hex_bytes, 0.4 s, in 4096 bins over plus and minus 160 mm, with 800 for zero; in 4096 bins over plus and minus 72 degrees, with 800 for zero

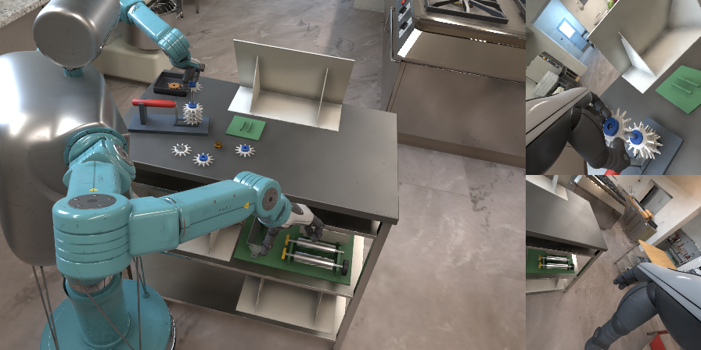R 117 707 601, 0 100 0, 88 0 47, 96, tips 15 -12 123, 21 106 124, 4 106 125. L -171 746 1267, -4 100 1, -24 0 -97, 24, tips 15 -20 107, 16 -74 108, 6 -45 63. Base. Camera 904, 6 66 75, 100 -9 0

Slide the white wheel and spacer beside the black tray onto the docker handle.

800800800800800800000800800800800800800800800800806802867800800800E80800800800800800800800800800800800800
